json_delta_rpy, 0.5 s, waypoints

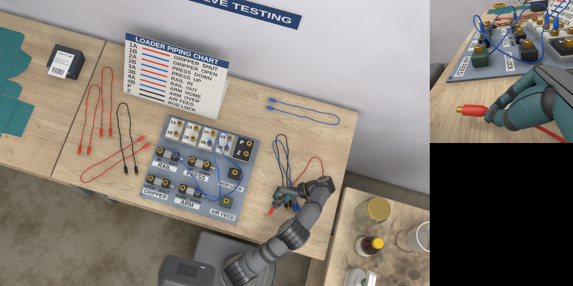R 351 -62 33, -72 29 -63, 37 93 0, 0, tips 14 32 105, 14 45 106, 6 37 54. Base. Camera -40 99 1957, 28 7 -96, 29 -96 2

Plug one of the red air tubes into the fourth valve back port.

{"arm": {"position": {"x": 33.7, "y": 37.3, "z": 122.6}, "rotation": {"roll": -5.4, "pitch": -13.9, "yaw": 1.9}, "thumb": {"thumb_x": -1.0, "thumb_y": 9.3, "thumb_z": -3.4}, "index": {"index_x": 2.2, "index_y": -11.8, "index_z": -4.1}, "middle": {"middle_x": 0.0, "middle_y": 0.7, "middle_z": 1.2}}, "base": {"forward": 0.0, "left": -0.1, "turn_left": 0.0}}
